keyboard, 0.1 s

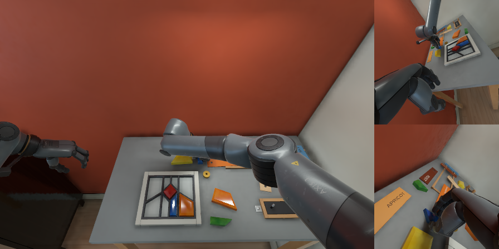R 62 652 456, 0 100 0, 100 0 1, 23, tips 17 26 124, 25 65 125, 6 65 125, -13 40 67. L -397 532 331, 1 100 0, -88 1 -47, 37, tips 17 -20 124, 26 -74 125, 6 -74 125, -13 -40 67. Base. Camera 684, 0 70 71, 100 0 0

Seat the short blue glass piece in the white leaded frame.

R> f2 x18 thumb 0 1 0 index 0 -3 0 middle 0 -2 0
